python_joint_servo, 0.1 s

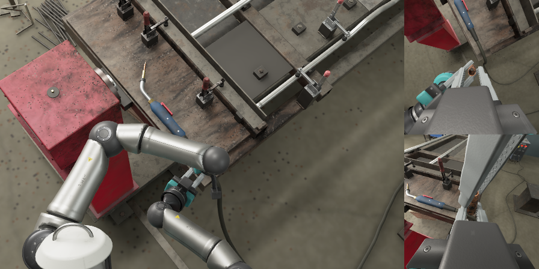R joints 89 -1 -111 101 23 -79 107, 472 153 1015, 84 21 -50, 25 -97 0, 20. L joints 95 32 -88 90 82 -103 124, 468 152 1064, 10 23 -97, 92 -39 1, 30. Torso joints 294. Camera 122 -89 2372, 29 22 -93, 76 -64 9
right.servo_j([1.559, -0.016, -1.929, 1.769, 0.406, -1.383, 1.865])
right.gripper.move(0.020)
left.servo_j([1.657, 0.566, -1.531, 1.579, 1.425, -1.800, 2.159])
left.gripper.move(0.030)
torso.move(0.294)

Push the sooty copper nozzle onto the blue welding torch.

right.servo_j([1.560, 0.007, -1.959, 1.791, 0.387, -1.373, 1.893])
right.gripper.move(0.000)
left.servo_j([1.706, 0.561, -1.541, 1.567, 1.464, -1.815, 2.151])
torso.move(0.292)
